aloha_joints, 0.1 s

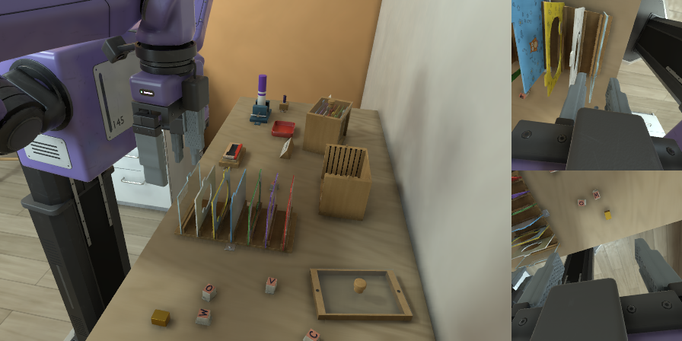R joints 152 61 59 124 -14 -118 97, 361 -224 340, 0 0 -100, 0 -100 0, 94. L joints 157 8 59 139 -25 -48 17, 232 23 178, 0 0 -100, -99 -15 0, 28. Torso joints 746. Base. Camera 597 -599 593, -26 80 -53, 94 33 4
[2.744, 0.134, 1.029, 2.431, -0.428, -0.830, 0.294, 0.30, 2.647, 1.073, 1.030, 2.169, -0.247, -2.067, 1.691, 1.00, 0.746, 0.000, 0.000, 0.000]

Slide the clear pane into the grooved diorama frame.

[2.738, 0.121, 1.020, 2.432, -0.442, -0.810, 0.294, 0.30, 2.647, 1.073, 1.030, 2.169, -0.247, -2.067, 1.690, 1.00, 0.746, 0.000, 0.000, 0.000]
